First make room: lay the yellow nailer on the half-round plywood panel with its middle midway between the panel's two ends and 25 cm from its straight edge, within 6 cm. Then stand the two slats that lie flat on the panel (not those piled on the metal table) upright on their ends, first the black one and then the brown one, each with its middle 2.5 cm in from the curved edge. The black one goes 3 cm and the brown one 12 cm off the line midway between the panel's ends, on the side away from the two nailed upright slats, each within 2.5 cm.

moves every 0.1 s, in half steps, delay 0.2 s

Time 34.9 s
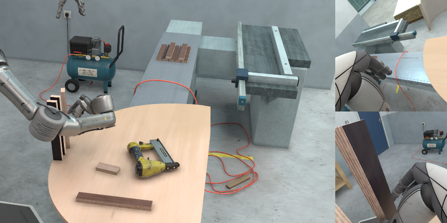C529 R398735652427566484478500598022t514522634i516573636m507548568r489546560e403688564 L394637728500600500420500439104t509510633i525388635m506387635r489387631e320602780

Rt500513498
Rt500512498
R498498500t500512498
Rt500513498i501489498
Rt500513498
Rt500513498
Rt500510498i501491498
Rt500504499i501496499
Rt500499500i500501500
hold
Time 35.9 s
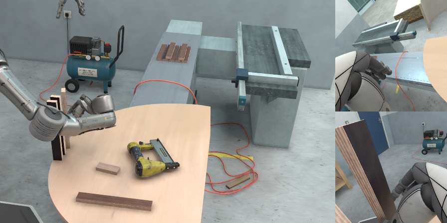C529 R399735652427566484478500598023t514522634i516574636m507548568r489546560e403688564 L394637728500600500420500439104t509510633i525388635m506387635r489387631e320603780

Rt500499500i500501500
Ri500501500
Rt500498500i500502500
Rt499495500i500507500m500499503r500499503
Rt499492500i500511500m500499506r500498506
Rt499492500i500511500m500500506r500497507
Rt499495500m500500507r500498507
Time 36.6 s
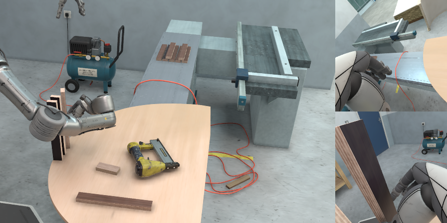C529 R399735652427566484478500598029t513518634i516578636m507548569r489546561e403688564 L394637728500600500420500439104t509510633i525388635m506387635r489387631e320602780

Rt500499500m500500506
Rt500501500r500500503
Rt500502500m500500502
hold
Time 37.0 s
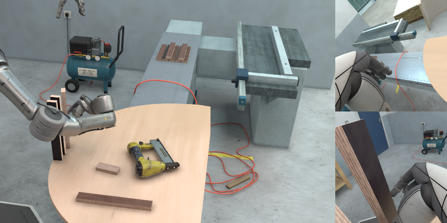C529 R399735652427566484478500598041t512511634i516589636m507547578r489543570e403688564 L394637728500600500420500439104t509510633i525388635m506387635r489387631e320602780

Rm500500501
hold
hold
R509496502
